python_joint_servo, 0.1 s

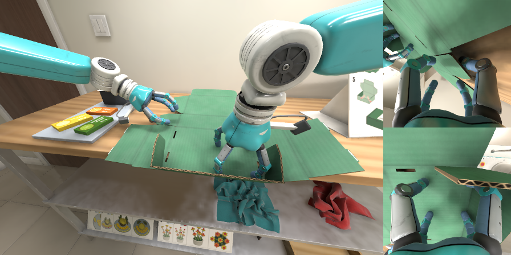R joints 79 27 -87 105 66 -77 -42, 399 -37 16, 19 2 -98, -74 66 -13, 90, tips 0 -51 123, 51 0 123, 0 52 123, -53 0 123. L joints 59 57 -74 82 139 -41 -85, 523 170 47, 13 -81 -58, 1 58 -81, 60, tips 0 37 123, 36 0 123, 0 -37 123, -37 0 124. Torso joints 478. Base. Head 12 32. Camera 163 18 234, 83 18 -53, 21 -98 0
right.servo_j([1.372, 0.478, -1.514, 1.826, 1.150, -1.339, -0.733])
right.gripper.move(0.090)
right.move_thumb(0.000, -0.051, 0.123)
right.move_index(0.051, 0.000, 0.123)
right.move_middle(0.000, 0.052, 0.123)
right.move_ring(-0.053, 0.000, 0.123)
left.servo_j([1.026, 0.987, -1.300, 1.432, 2.419, -0.707, -1.484])
left.gripper.move(0.060)
left.move_thumb(0.000, 0.037, 0.123)
left.move_index(0.036, 0.000, 0.123)
left.move_middle(0.000, -0.037, 0.123)
left.move_ring(-0.037, 0.000, 0.124)
torso.move(0.478)
base.move(0.000, 0.000, 0.000)
head.move(0.208, 0.554)

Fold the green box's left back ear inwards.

right.servo_j([1.356, 0.473, -1.499, 1.750, 1.237, -1.320, -0.825])
right.move_index(0.052, 0.000, 0.124)
right.move_middle(0.000, 0.051, 0.123)
right.move_ring(-0.055, 0.000, 0.123)
left.servo_j([1.060, 0.992, -1.308, 1.459, 2.405, -0.697, -1.433])
left.move_thumb(0.000, 0.037, 0.124)
left.move_middle(0.000, -0.036, 0.123)
